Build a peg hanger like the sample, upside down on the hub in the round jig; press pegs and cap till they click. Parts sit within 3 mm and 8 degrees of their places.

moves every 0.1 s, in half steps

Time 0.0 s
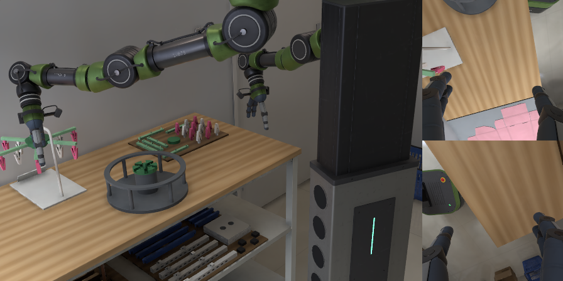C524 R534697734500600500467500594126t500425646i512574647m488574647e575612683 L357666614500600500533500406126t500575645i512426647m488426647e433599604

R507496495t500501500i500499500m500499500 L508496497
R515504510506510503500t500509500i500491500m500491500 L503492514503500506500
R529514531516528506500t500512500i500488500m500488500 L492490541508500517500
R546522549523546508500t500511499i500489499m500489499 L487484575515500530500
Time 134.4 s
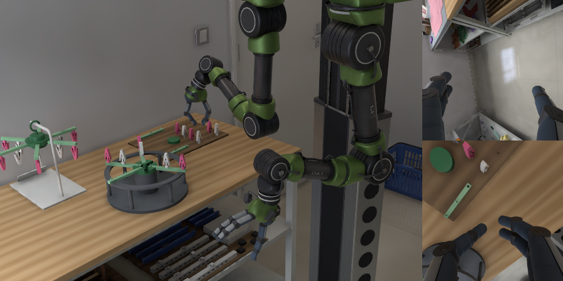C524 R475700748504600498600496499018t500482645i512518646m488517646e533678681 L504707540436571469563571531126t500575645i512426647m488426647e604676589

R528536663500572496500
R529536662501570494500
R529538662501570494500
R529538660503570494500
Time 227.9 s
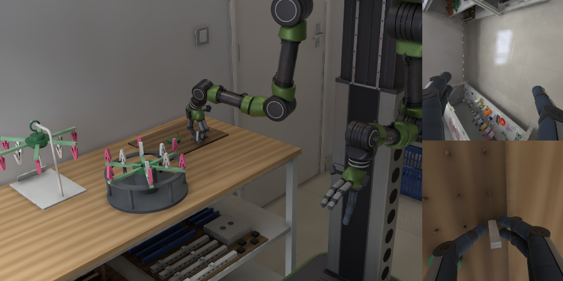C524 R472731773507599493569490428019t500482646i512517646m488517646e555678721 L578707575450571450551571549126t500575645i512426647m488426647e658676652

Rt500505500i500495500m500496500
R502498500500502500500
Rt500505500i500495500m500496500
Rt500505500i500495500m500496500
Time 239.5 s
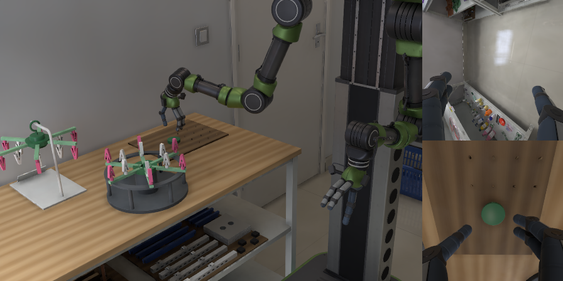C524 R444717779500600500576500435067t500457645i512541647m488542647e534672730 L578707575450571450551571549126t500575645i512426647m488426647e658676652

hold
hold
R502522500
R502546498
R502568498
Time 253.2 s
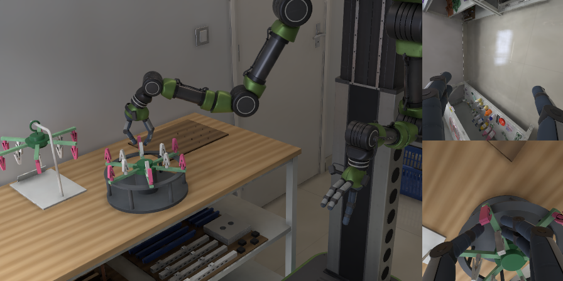C524 R420699702501600499600499490026t500478646i512521647m488521646e520667710 L578707575450571450551571549126t500575645i512426647m488426647e658676652

R504526500
hold
hold
hold
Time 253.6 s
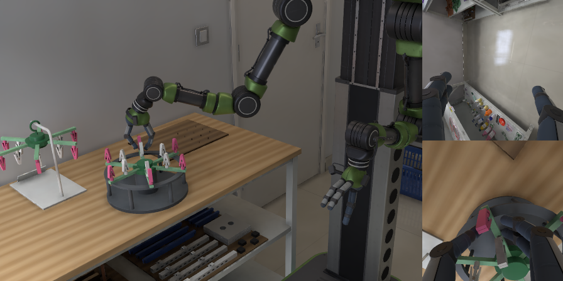C524 R420704702500600499600500490026t500478646i512521647m488521646e521668710 L578707575450571450551571549126t500575645i512426647m488426647e658676652

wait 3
R502498498
hold
hold
R502508500
R502518500502498500500
R502526500
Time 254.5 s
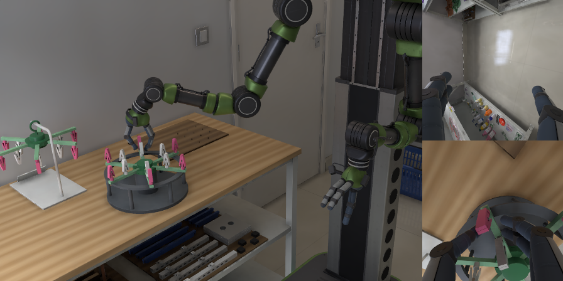C524 R420706702500600499600500490026t500478646i512521647m488521646e521668710 L578707575450571450551571549126t500575645i512426647m488426647e658676652

R502526498
R500518498
R498508498
R496502500
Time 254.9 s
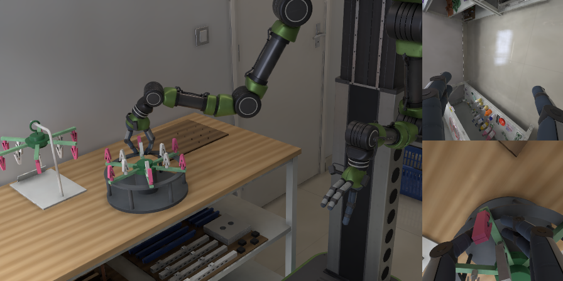C524 R420709702500600500600500491026t500478646i512521647m488521646e522668710 L578708575450571450551571549126t500575645i512426647m488426647e658676652

R494498499
hold
hold
hold
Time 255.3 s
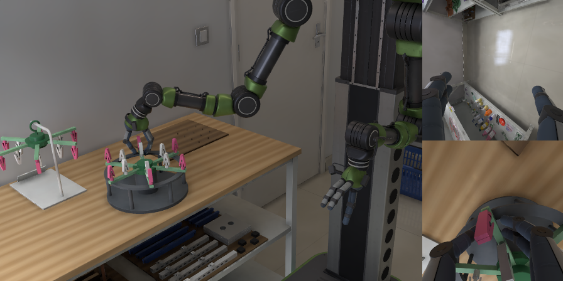C524 R418709702500600500600500491026t500478646i512521647m488522646e521668710 L578707575450571450551571549126t500575645i512426647m488426647e658676652

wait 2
R508498501
R512494501
R512476501
R508450501
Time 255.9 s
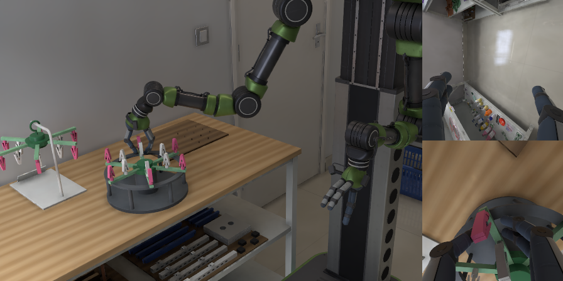C524 R420708702500600500600500491026t500478646i512521647m488521646e522668710 L578708575450571450551571549126t500575645i512426647m488426647e658676652

R506418501
R502398500500504502500
R500398498499524510500
R497410494496550520500
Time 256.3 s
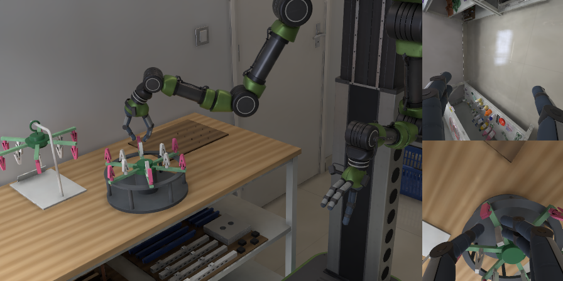C524 R419693702497600500599503485026t500478646i512521647m488521646e519667710 L578707575450571450551571549126t500575645i512426647m488426647e658676652

R495436487489578529500
R494456483482598536500
R492472481474608542500
R488480481468612543500
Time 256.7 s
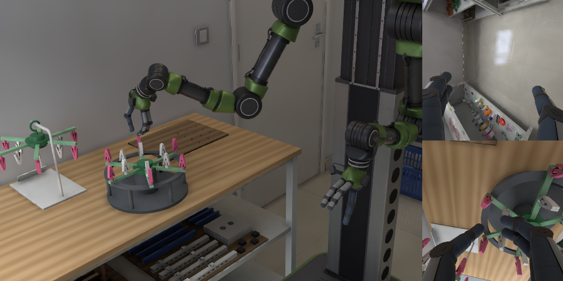C524 R418686699478597496577515438026t500478646i512521647m488521646e521668707 L578708575450571450551571549126t500575645i512426647m488426647e658676652

R488486483462612541500
R486490483454612538500
R486492483447612533500
R486492483441610530500
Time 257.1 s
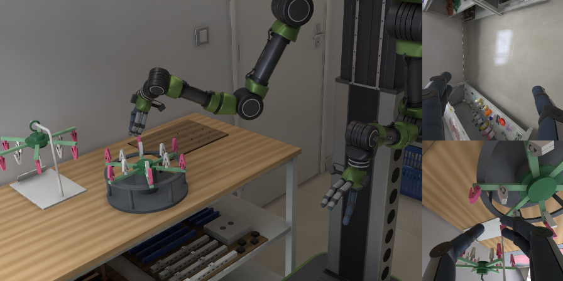C524 R415685696455589493524505403026t500478646i512521647m488521646e522668704 L578708575450571450551571549126t500575645i512426647m488426647e658676652

R486492483435608526500
R486492483429604523500
R485494485426602519500
R485496485420598516500
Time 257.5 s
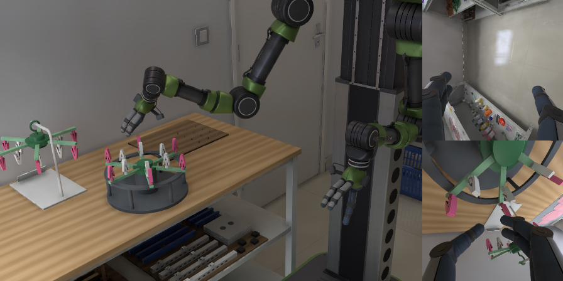C524 R412684693440579491471467410026t500478646i512521647m488521646e519666703 L578708575450571450551571549126t500575645i512426647m488426647e658676652

R486494483416596512500
R486496483413594508500
R485496485412592499500
R486496483410590495500
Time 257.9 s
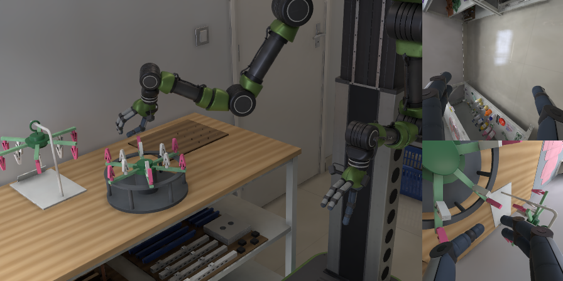C524 R409684690431571489438433459026t500478646i512521647m488521646e516664705 L578708575450571450551571549126t500575645i512426647m488426647e658676652

R483496484415588486500
R485498485420584478500
R485500485429582467500
R485500485436580458500
